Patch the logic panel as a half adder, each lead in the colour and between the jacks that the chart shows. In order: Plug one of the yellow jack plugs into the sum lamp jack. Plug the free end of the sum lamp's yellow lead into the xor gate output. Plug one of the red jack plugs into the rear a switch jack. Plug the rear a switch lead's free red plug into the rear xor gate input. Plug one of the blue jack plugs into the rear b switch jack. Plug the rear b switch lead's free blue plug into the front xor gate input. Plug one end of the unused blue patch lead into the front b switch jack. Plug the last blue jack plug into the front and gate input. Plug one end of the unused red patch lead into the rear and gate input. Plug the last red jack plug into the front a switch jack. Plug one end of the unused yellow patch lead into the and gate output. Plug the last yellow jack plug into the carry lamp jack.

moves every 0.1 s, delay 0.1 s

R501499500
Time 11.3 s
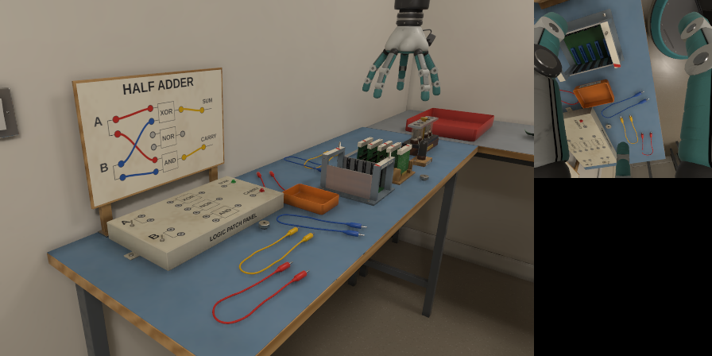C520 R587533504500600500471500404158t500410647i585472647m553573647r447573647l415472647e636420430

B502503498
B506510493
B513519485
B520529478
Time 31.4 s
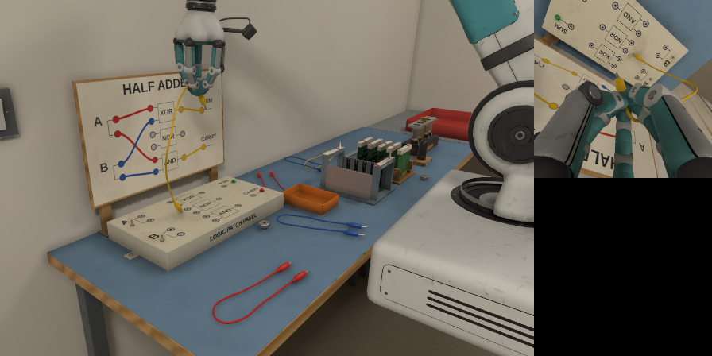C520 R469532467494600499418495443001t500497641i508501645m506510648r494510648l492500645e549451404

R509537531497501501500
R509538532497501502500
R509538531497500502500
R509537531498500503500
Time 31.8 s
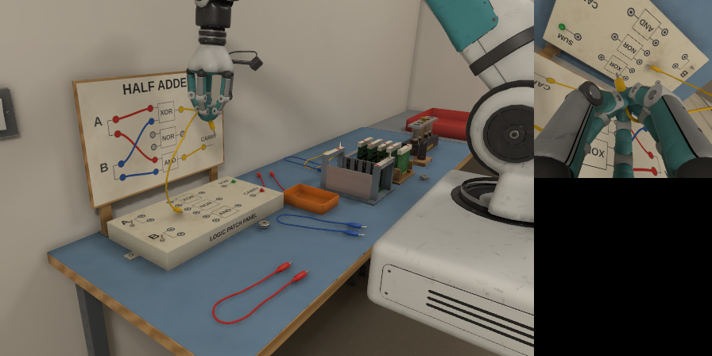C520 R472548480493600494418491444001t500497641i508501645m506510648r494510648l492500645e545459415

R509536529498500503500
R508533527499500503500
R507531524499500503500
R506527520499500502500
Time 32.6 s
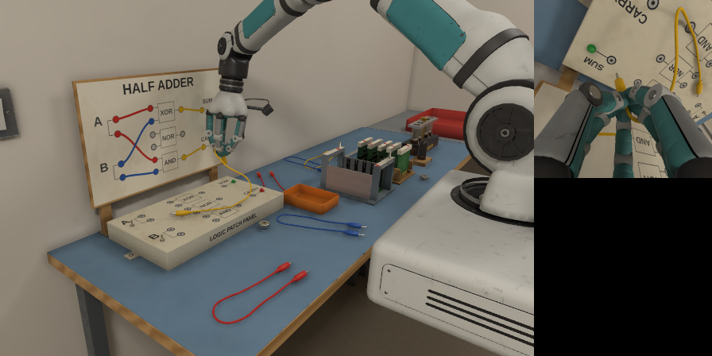C520 R476574499487599490419483444001t500497641i508501645m506510648r494510648l492500645e542474430

R502511503
R501507501
R501504500
R501501499
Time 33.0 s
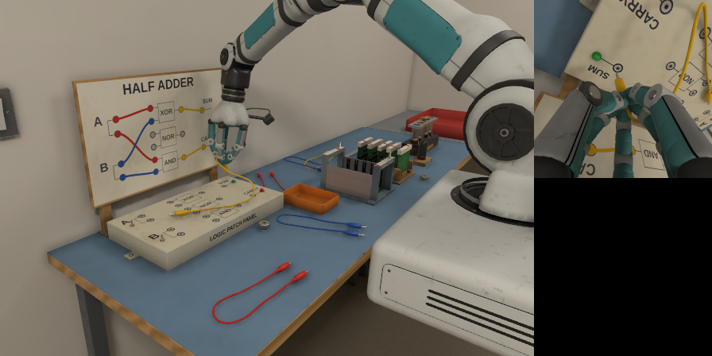C520 R477579500486598489419483445001t500497641i508501645m506510648r494510648l492500645e541476432

R501500499
hold
hold
R505502500496500507500
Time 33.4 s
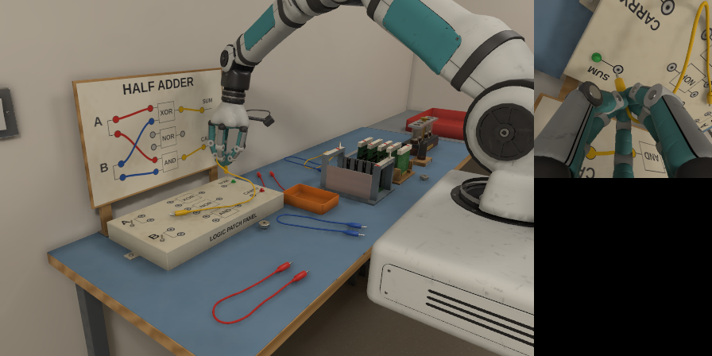C520 R477579500486599489419483444001t500497641i508501645m506510648r494510648l492500645e541476432

R510505502493500513500
R512507504491501516500
R510508503492501516500
R504507501495500511500
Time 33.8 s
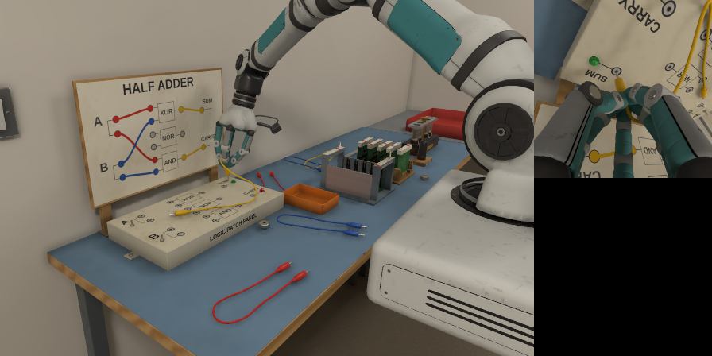C520 R480582501469593480423463448001t500497641i508501645m506510648r494510648l492500645e547477437

R500504499
R498501498
hold
hold
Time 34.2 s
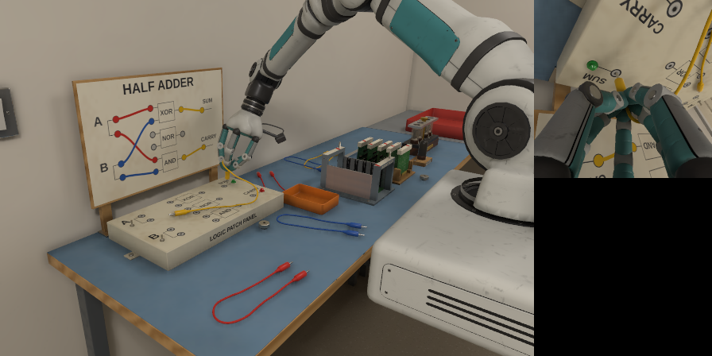C520 R479583501463590477426457449001t500497641i508501645m506510648r494510648l492500645e548478438

hold
R499501500
R498502500
R497502500
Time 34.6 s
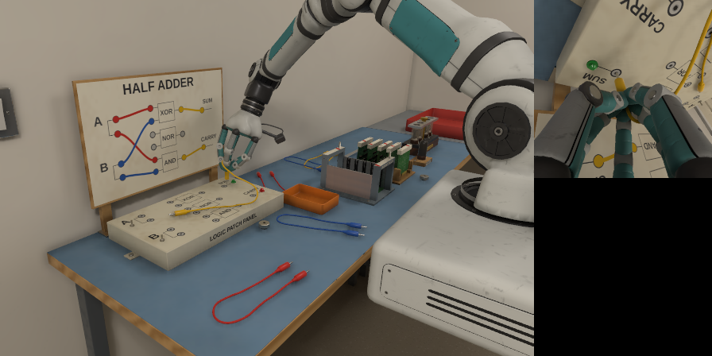C520 R479584501463590477426457449001t500497641i508501645m506510648r494510648l492500645e547479438

R497502499
R497503499
R498503499500500501500
R500504499
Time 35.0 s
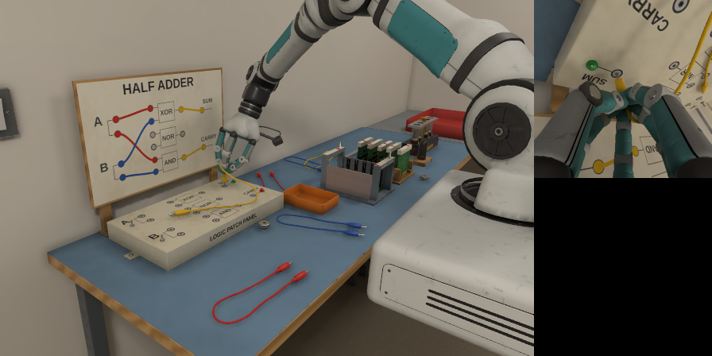C520 R477586501463590477426456449001t500497641i508501645m506510648r494510648l492500645e546480438

R502504499499500501500
hold
hold
R501501499
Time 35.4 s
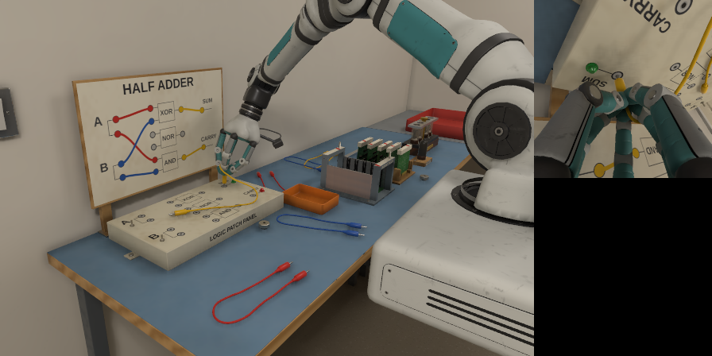C520 R478586501462589476426455449001t500497641i508501645m506510648r494510648l492500645e547481439

hold
hold
R502504499
R502506500
R502509500
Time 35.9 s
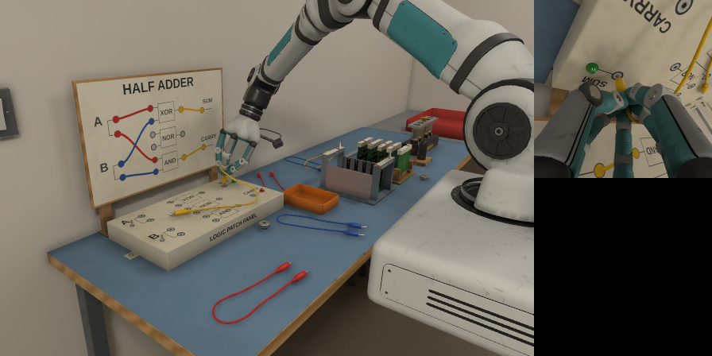C520 R478587501462589476426455449001t500497640i508501645m506510648r494510648l492500645e547481439

R502510499
R502513498
R501514498
R501513498
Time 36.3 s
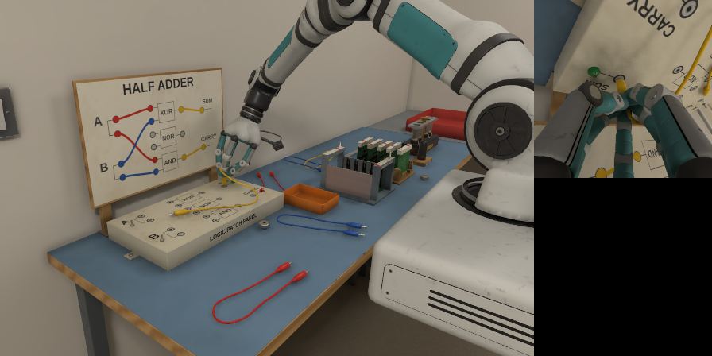C520 R478588501461589476427455449002t500498640i509502645m506511648r494511649l492501644e546482440

hold
hold
R503508499
R503507499
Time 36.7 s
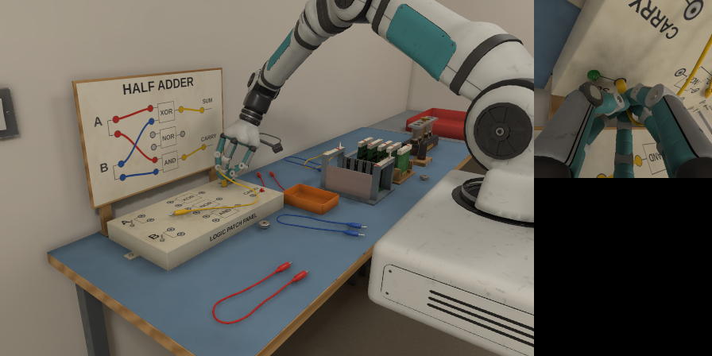C520 R477590501461589476427455449002t500499639i509502645m506512648r494511649l491502644e546483440

R503505499
R503502499
R503499499
R503496499
R503496499
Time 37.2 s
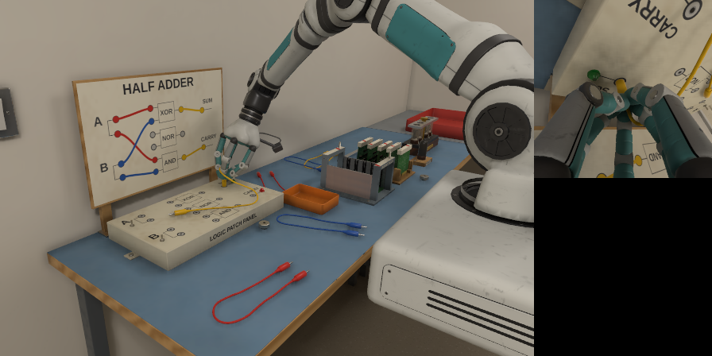C520 R477589501462589476427455449002t500498640i509501645m506511648r494511649l491501645e546482440

hold
hold
Rt500482504i508493501m506508501r494508501l492494501
hold
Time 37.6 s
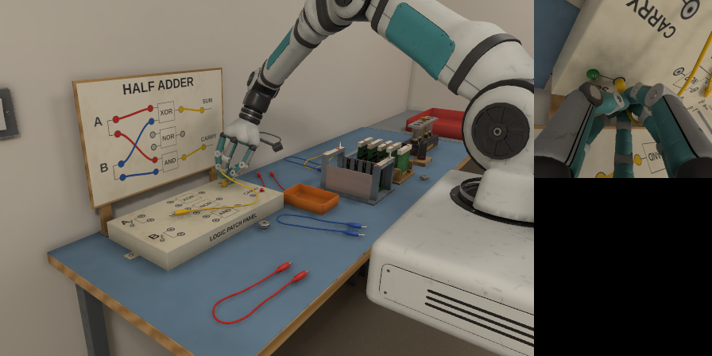C520 R478589501462589476426455449004t500497640i510500645m506512648r493511649l491500645e546482439

Rt500480504i508494500m506508500l491494501
Rt500476504i508497501m505507500r494508500l491496502
Rt500475503m505505499r494508499
Rt500477503m504504499r495506499
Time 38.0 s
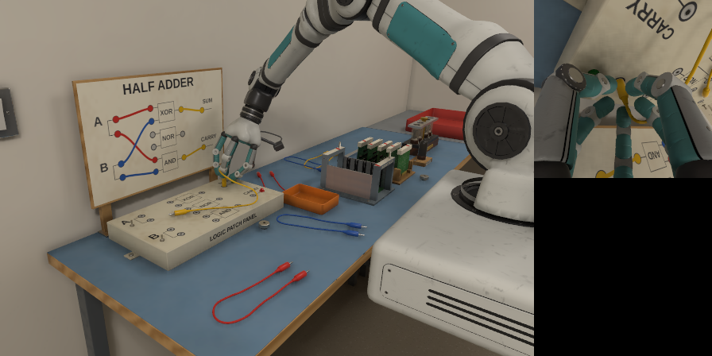C520 R478588501462589476426455449039t500467646i520494646m513520648r486520649l480494646e547482439

Rr497502498
Rt500494500m502502499
hold
hold
hold
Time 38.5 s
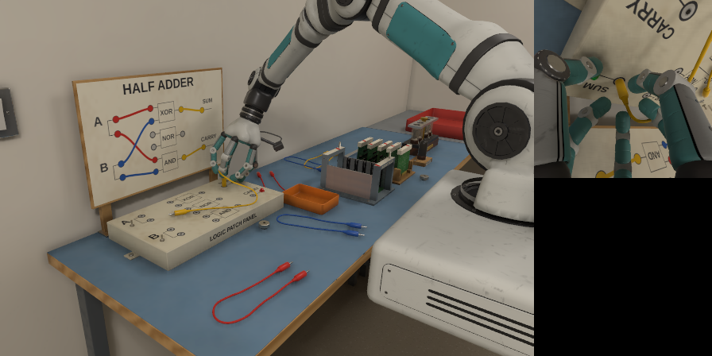C520 R478588501462589476426455449052t500453646i521493647m516523647r483523647l479493647e546482439

Rr500501500
hold
R501495499m501500500
R500490499
R500481499500501500500
R500474498500502499500
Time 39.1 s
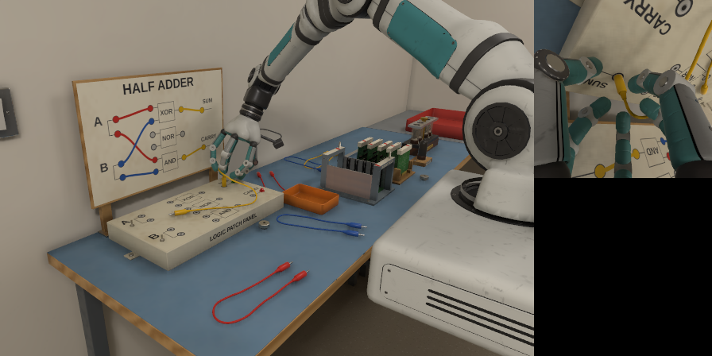C520 R478585501462589476426455449053t500453646i521493647m517523647r483523647l479493647e547480438

R499469495498507497500
R496468491496514494500
R493474485494524490500
R491482480493532487500
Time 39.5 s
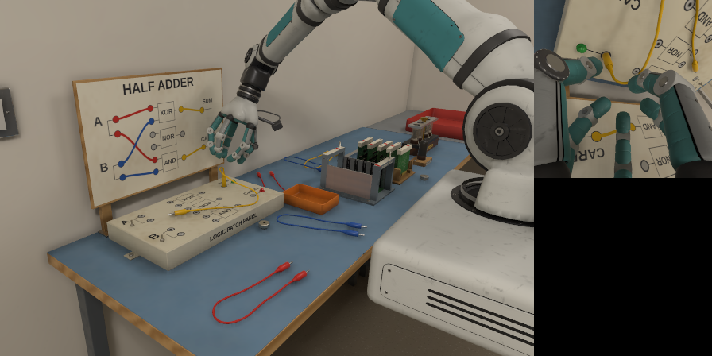C520 R476572498465592479414460468053t500453646i521493647m517523647r483523647l479493647e547472432

R490491478493537486500
R490496478493538487500
R490499478494539487500
R490499478495539488500
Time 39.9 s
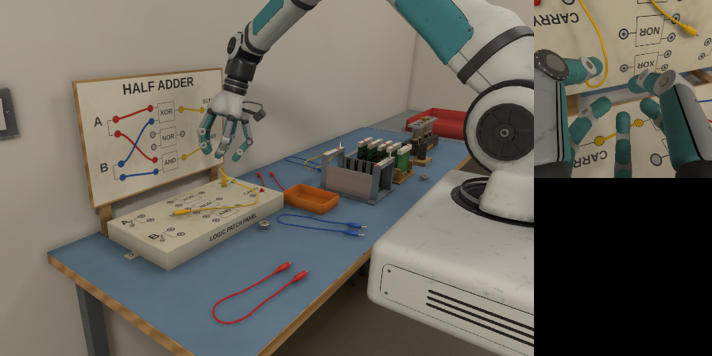C520 R472570489475596487405478523053t500453646i521493647m517523647r483523647l479493647e545466424

R489499477496540489500
R490498478497540490500
R490499478498539490500
R490499479499539491500
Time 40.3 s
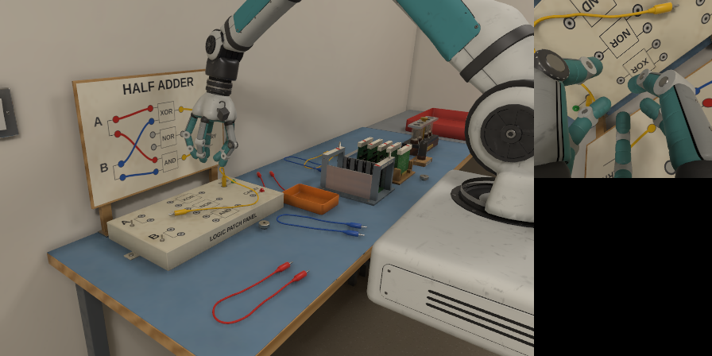C520 R468570480485599495431494573053t500453646i521493647m517523647r483523647l479493647e541463418

R490499479500539492500
R491499479501539493500
R491499479502540494500
R491499479503540495500
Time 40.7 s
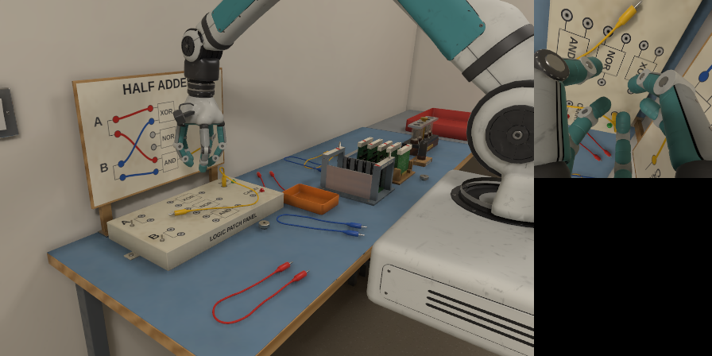C520 R463570471495600502482497598053t500453646i521493647m517523647r483523647l479493647e537462412

R490499479504540495500
R490502479505539496500
R491505480506538496500
R493507483506532497500
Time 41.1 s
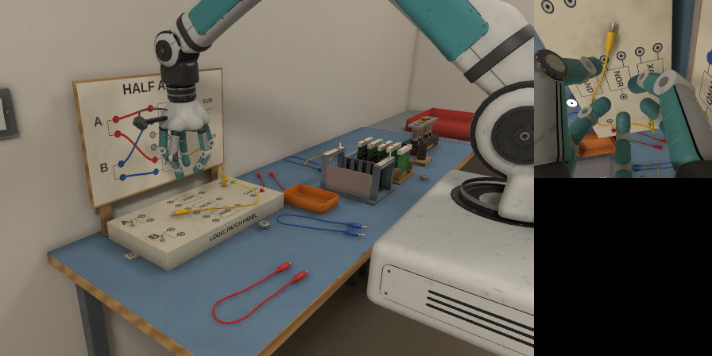C520 R459572462505599510537489592053t500453646i521493647m517523647r483523647l479493647e532463407

R495509487505525499500
R498509493503515500500
R500508497501507500500
R501504499
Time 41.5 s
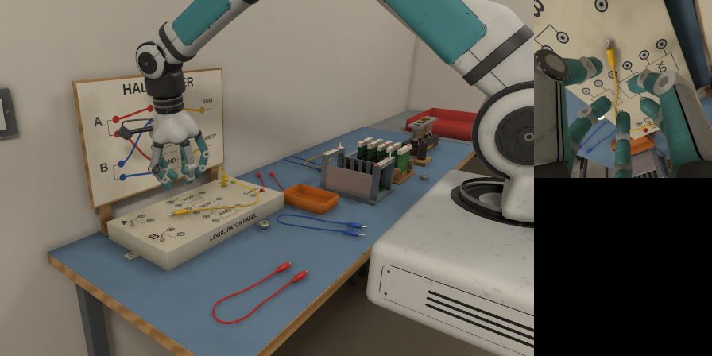C520 R457575459509599513559484579053t500453646i521493647m517523647r483523647l479493647e529465405

hold
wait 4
R502499501
hold
hold
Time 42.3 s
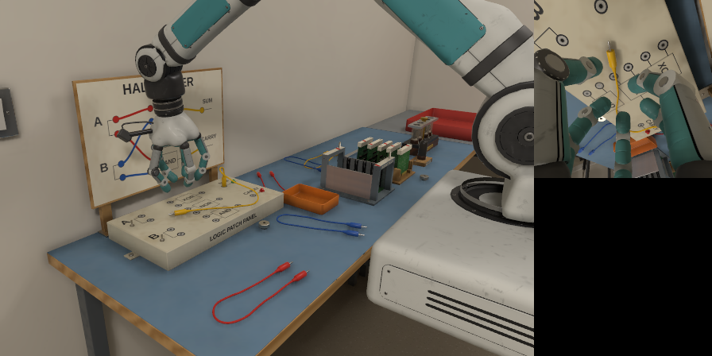C520 R458576459509599513559484579053t500453646i521493647m517523647r483523647l479493647e529465405

hold
R502500500500504500500
R503501500500509500500
R504502499500515500500
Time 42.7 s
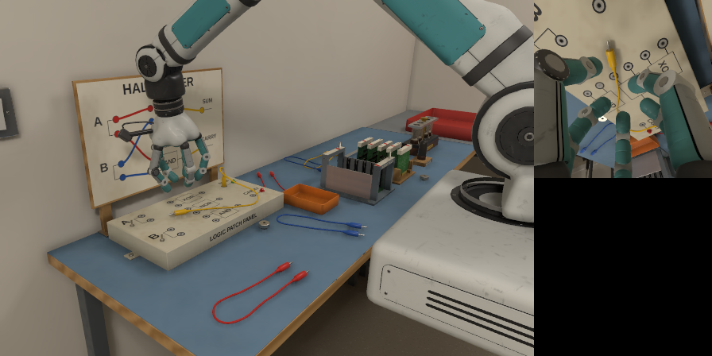C520 R458576459510599512564484575053t500453646i521493647m517523647r483523647l479493647e529465406

R505502499500521501500
R506503499500524501500
R506503499500523500500
R505502499500518499500
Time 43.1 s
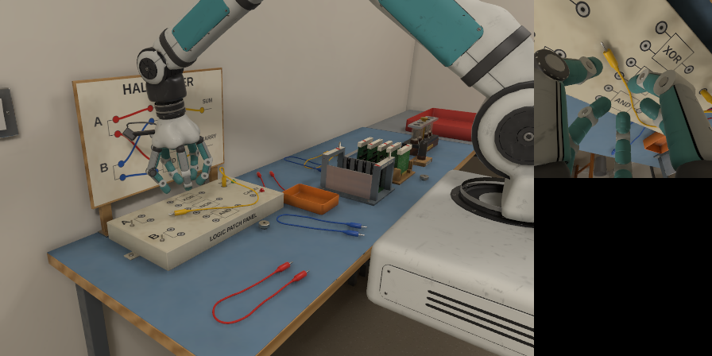C520 R460578458513599508585484551053t500453646i521493647m517523647r483523647l479493647e528467407

R503501500500512500500
R502500500500506500500
hold
hold
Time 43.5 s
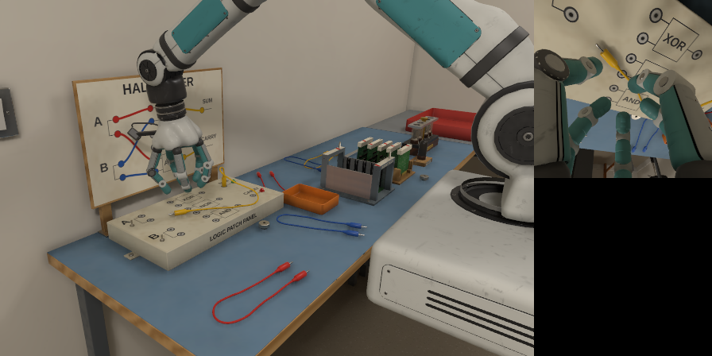C520 R460578458515599507590484541053t500453646i521493647m517523647r483523647l479493647e528467407

R502505500
R501512500
R501521499
R500525499
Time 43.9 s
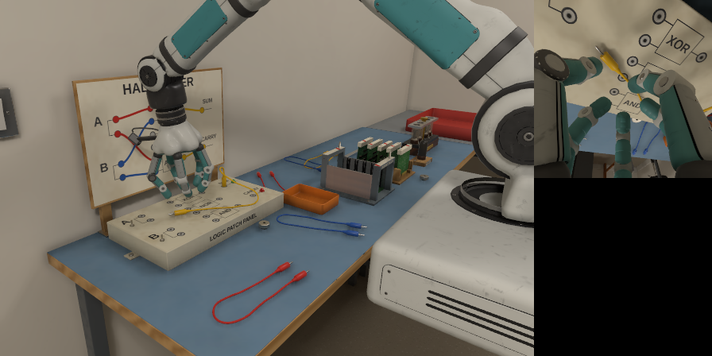C520 R460584458515599507590484541053t500453646i521493647m517523647r483523647l479493647e526469408

R501523500
R502516501
R503510501
R502505500
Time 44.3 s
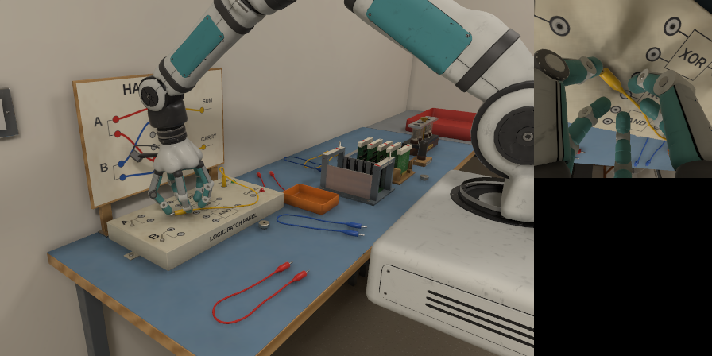C520 R460592458515599507590484541053t500453646i521493647m517523647r483523647l479493647e524473410

hold
R502500500t500500501
hold
hold
R502501500499501501500
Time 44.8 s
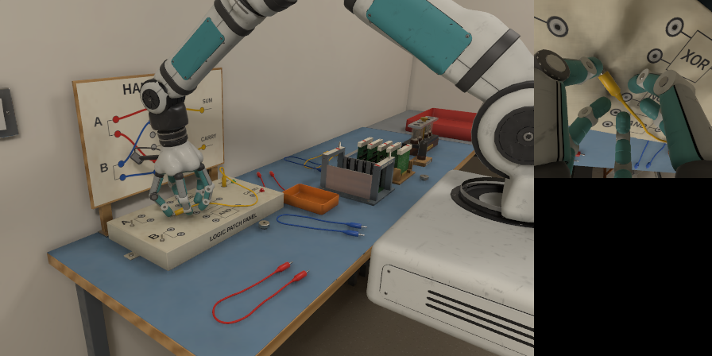C520 R460592458514599507590484541053t500454647i521493647m517523647r483523647l479493647e524473410

R502501500499501502500t500499500
hold
Rt500498500
hold
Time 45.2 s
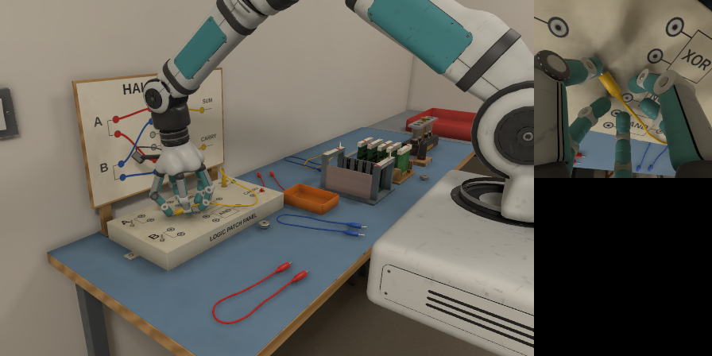C520 R460592458512599505590487541053t500453647i521493647m517523647r483523647l479493647e525472410

Rt500498499
Ri491503500l509503500
Rt500499500
Rt500500501i491503500l509503500
Rt500502501i490503498l511503498
Rt500503501
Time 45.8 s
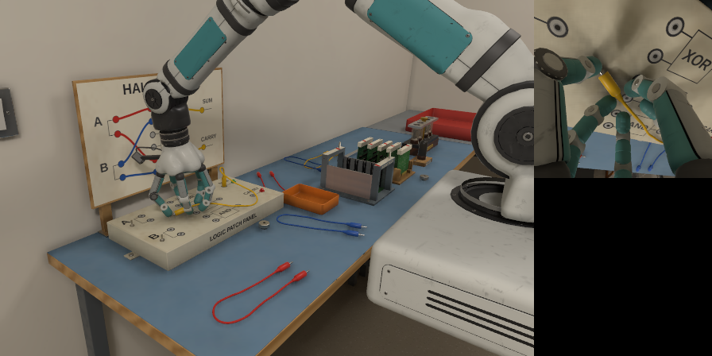C520 R460592458512599506590486541053t500453646i513496647m517523647r483523647l487496647e525473410

Rt500503501
Rt500503501i493502498l506502497
Rt500501500i490502496l509502495
Rt500500499i486502494l512502493
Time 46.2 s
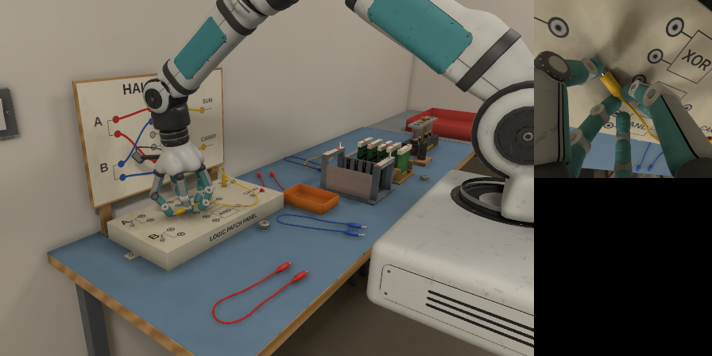C520 R460592457512599506590487541052t500455647i509498647m517523647r483523647l491498647e525472410

Rt500498498i484501492l515501491
Rt500496498i483500490l518501489
Rt500495499i483499489l521500487
hold
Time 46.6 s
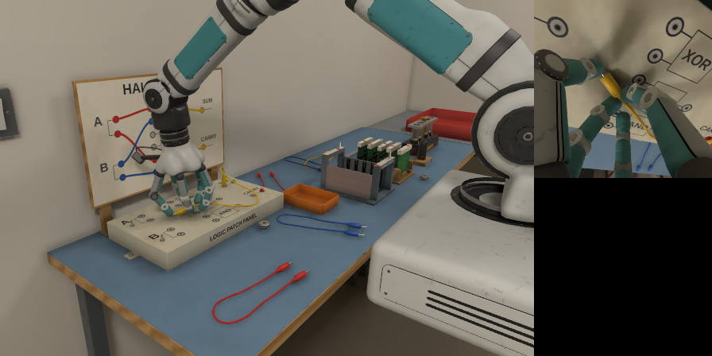C520 R460592458513599506590486541053t500453645i507499647m517523647r483523647l490499647e525473410

R501498500t500501502i498499498l505500498
R501493500t500505503i496500496l508501496
R500487500t500507503l510501494
R500479500t500502501i492501494l513502492
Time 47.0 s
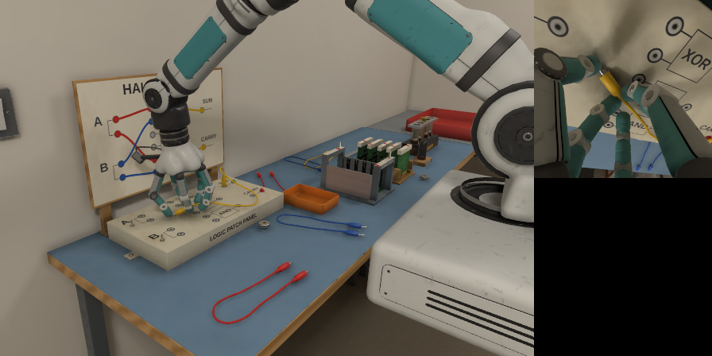C520 R460591458513599506590486541053t500454647i509497647m517523647r483523647l491498647e525472409

R500475500t500499499i488502492l515502490
R500477500i484502491l516502489
R500483500
R501491500
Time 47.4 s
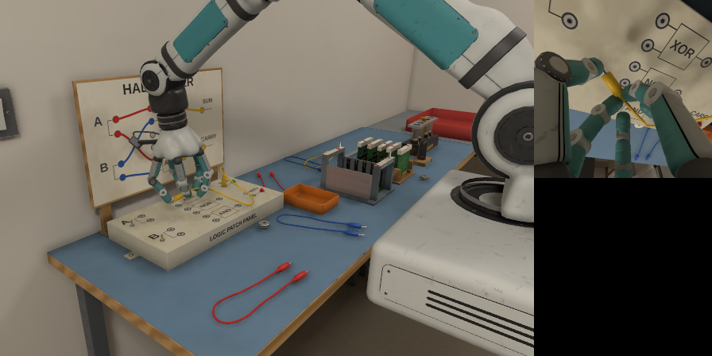C520 R460582457513599506590486541052t500454647i510498646m517523647r483523647l493498646e527468408

R501496500
hold
hold
Rt500512500i490502494m494492501r506491500l510503493
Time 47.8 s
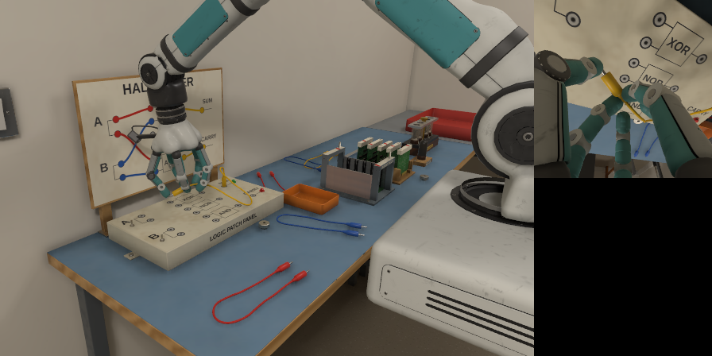C520 R460580457513599506590486541052t500454647i509498646m517523647r483523647l492498646e528468408

Rt500512505i483504488r506492501l514504490
Rt500514504r506492500l514503490
Rt500516502i484502489m494492500r506492500l514501491
Rt500518499i484500490m494492499r506492499l514499491
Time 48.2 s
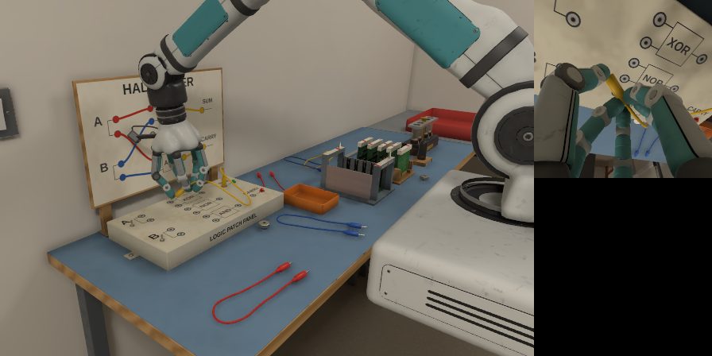C520 R460580457513599506590486541030t500468651i509501645m511515648r489515648l492501645e528468408

Rt500518499m494492499r506491499
Rt500521495m495493498
Rt500526490l515501491
hold
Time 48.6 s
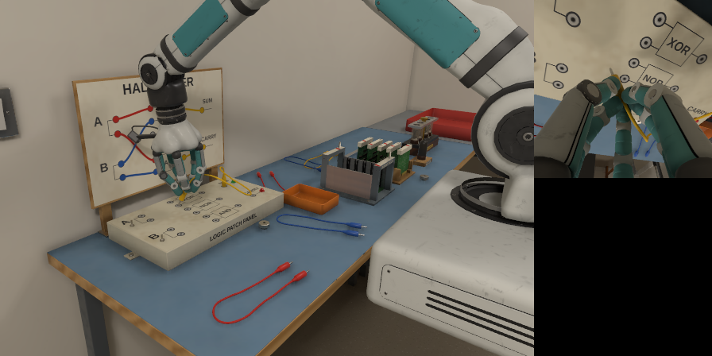C520 R460581457513599506590486541010t500488649i508500645m507512649r493512649l491500645e528468408

hold
Rt500509495
Ri484502489
Rl514502490
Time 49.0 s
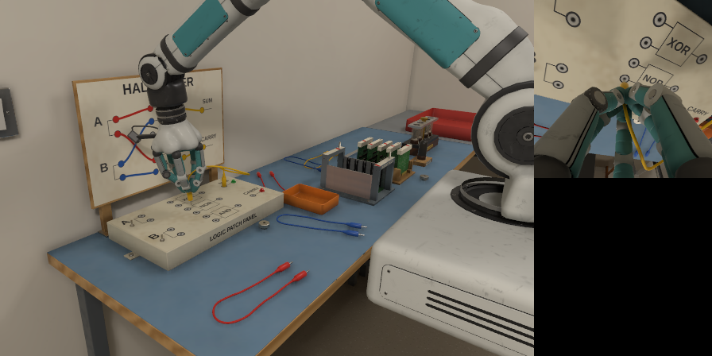C520 R460581457513599506590486541006t500494647i508500645m507512649r493512649l492500645e528468408

Ri484503489l514503490
hold
hold
R502496501500498500500
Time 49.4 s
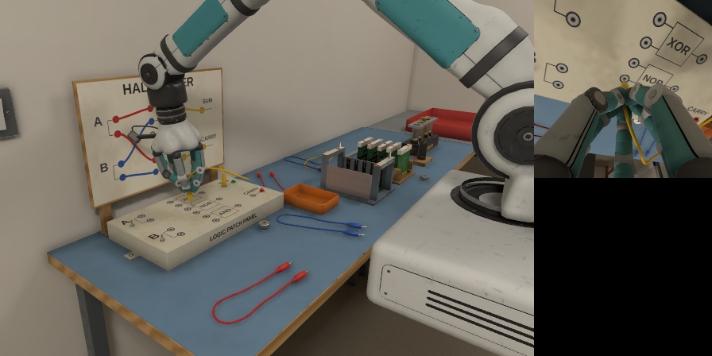C520 R460581457513599506590486541006t500494647i508501644m507512649r493512650l492500645e528468408

R502492504499495500500
R503489511498488501500
R504489519498479502500
R505491526497469502500
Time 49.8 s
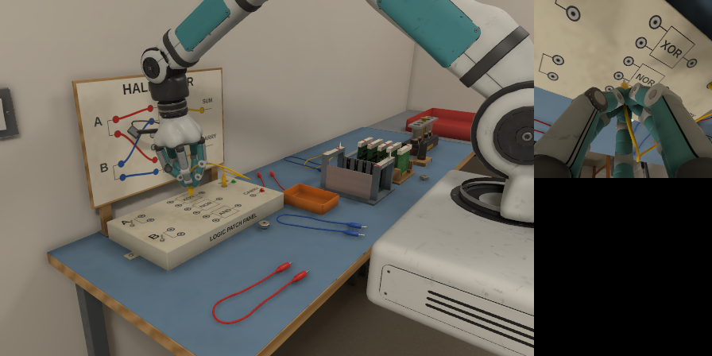C520 R460577462510599506582488556006t500494647i508501644m507512649r493512650l492500645e529467409

R506494532497462503500
R507497536497458503500
R507499537498456503500
R506501535499458503500
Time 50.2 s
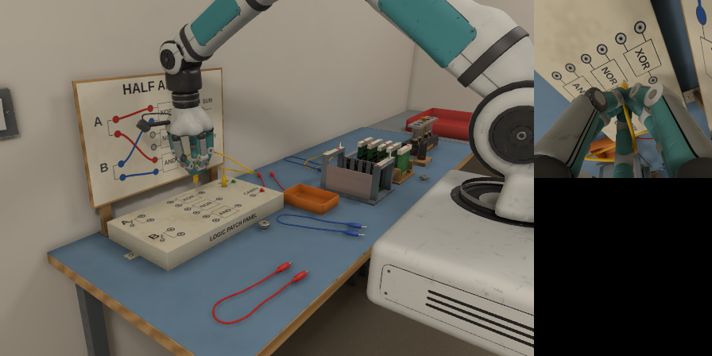C520 R462576476503600505536494593006t500495647i508501644m507512649r493512650l492501645e532469415

R506503530500464502500
R505505523501472502500
R503505514501482501500
R502504506500491501500
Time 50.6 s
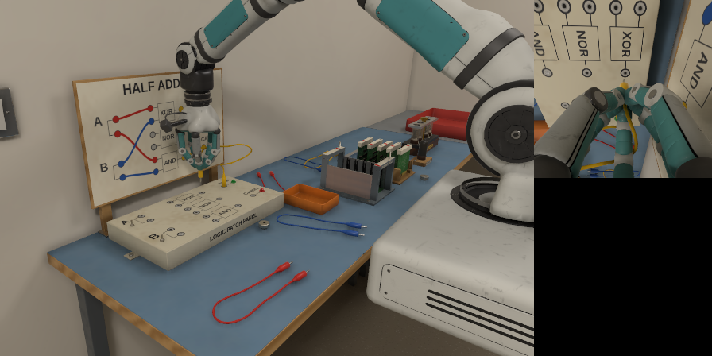C520 R463578487498600506495494600006t500495647i508501644m507512649r493512650l492501645e533472420

R501502502
hold
hold
hold
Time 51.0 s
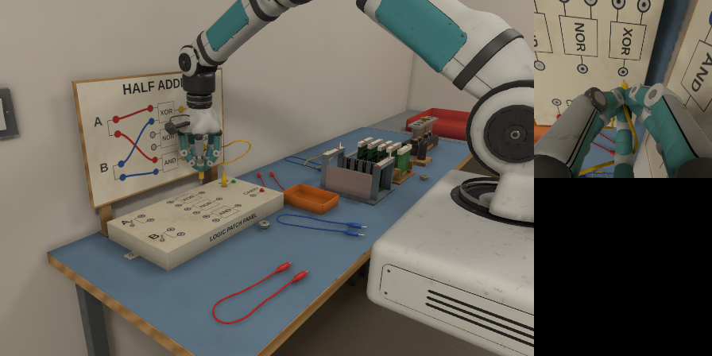C520 R463579487498600505493494600006t500495647i508501644m507512649r493512650l492501645e533473421

hold
hold
hold
hold
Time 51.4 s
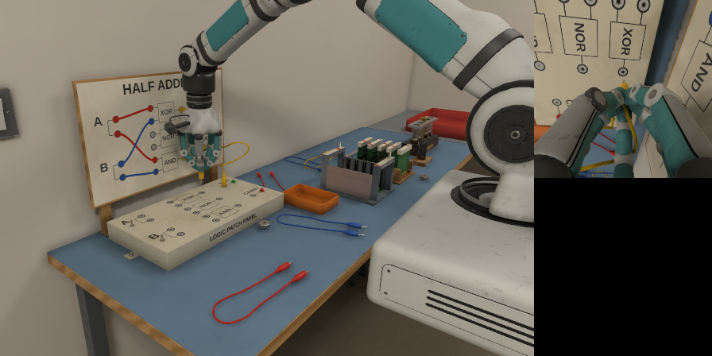C520 R463579487498600506493494600006t500495647i508501644m507512649r493512650l492501645e533473421

hold
hold
hold
hold
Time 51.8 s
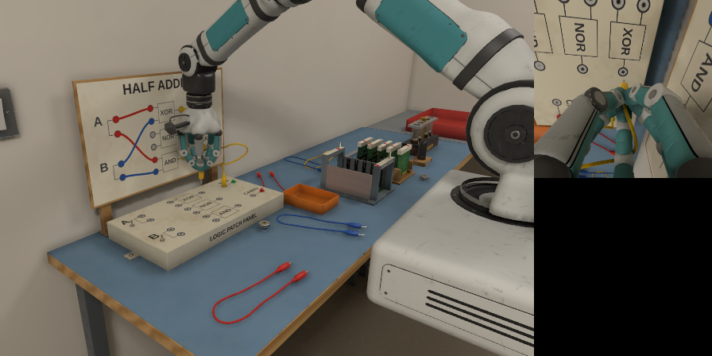C520 R463579487498600506493494600006t500495647i508501644m507512649r493512650l492501645e533473421

hold
hold
hold
hold
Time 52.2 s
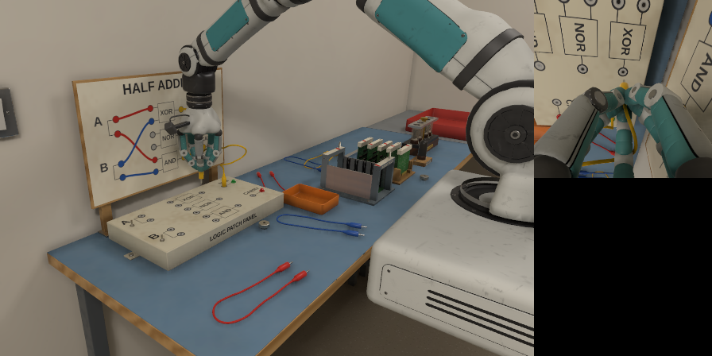C520 R463579487498600506493494600006t500495647i508501644m507512649r493512650l492501645e533473421

hold
hold
hold
hold
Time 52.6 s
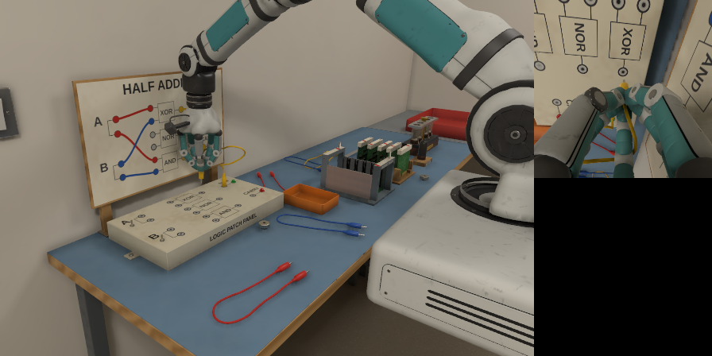C520 R463579487498600506493494600006t500495647i508501644m507512649r493512650l492501645e533473421

hold
hold
hold
hold
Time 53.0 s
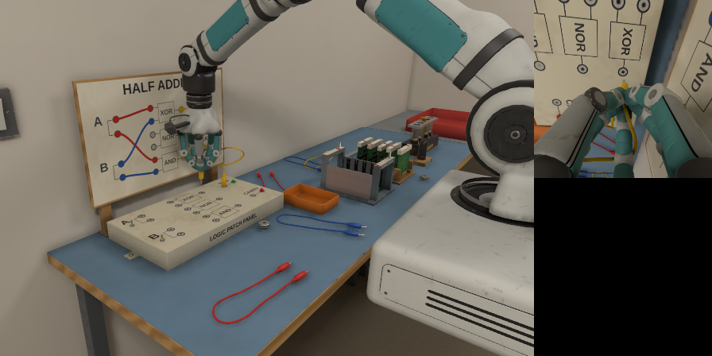C520 R463579487498600506493494600006t500495647i508501644m507512649r493512650l492501645e533473421

hold
hold
hold
hold
R499504496501500499500
